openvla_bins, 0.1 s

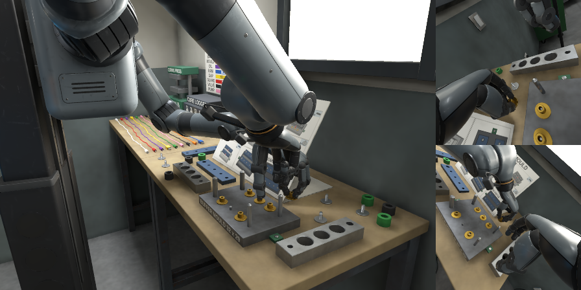R 106 77 597, 2 95 31, 64 -25 73, 60, tips 17 8 123, 27 85 124, 6 85 124, -13 40 66. L 186 117 770, 8 96 28, -90 -5 43, 5, tips 17 -36 123, 25 -59 124, 6 -55 125, -13 -41 61. Base. Camera 409, -3 -95 -30

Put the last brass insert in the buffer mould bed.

128 128 128 128 128 128 159 128 128 128 128 128 128 128 128 128 128 128 128 113 126 125 128 124 127 0 128 128 128 128 128 128 128 129 128 128 128 127 128 128 128
